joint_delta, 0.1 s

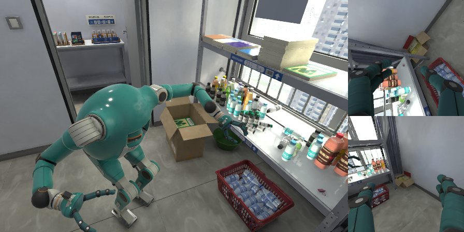R joints -14 17 54 138 120 -49 31, 331 -386 790, 91 41 -7, 40 -91 -8, 126, tips 0 -75 146, 12 74 147, -12 74 147. L joints 41 84 -5 127 33 -50 72, 613 315 797, 88 -12 -46, -47 -20 -86, 60, tips 0 39 145, 12 -38 146, -12 -38 147. Torso joints 251. Base. Camera 750 -574 1459, -46 70 -54, 83 56 2

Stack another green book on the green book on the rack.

R500499499499500500499500 L498514465495511555446501t500500500i500501500m500500500
